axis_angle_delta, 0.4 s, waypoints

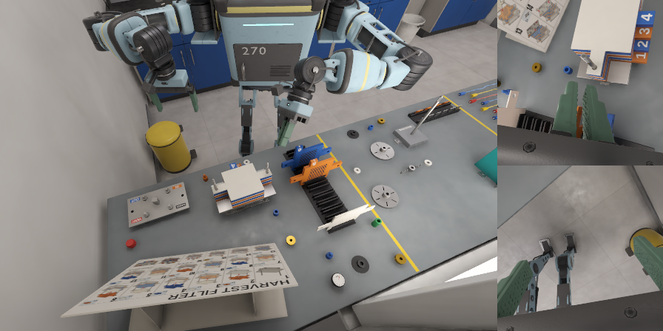R 419 -290 239, 0 0 -100, 0 -100 0, 110. L 532 48 207, 59 -31 -75, -80 -36 -48, 8. Base. Camera 985 -10 726, -57 -6 -82, -5 100 -4

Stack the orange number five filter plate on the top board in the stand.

right position: 0.0 0.0 0.0
left position: 1.7 10.0 -2.2; rotation: -0.43 0.90 -0.05 26.7; gripper: 0.9
base: 0.0 0.0 0.0
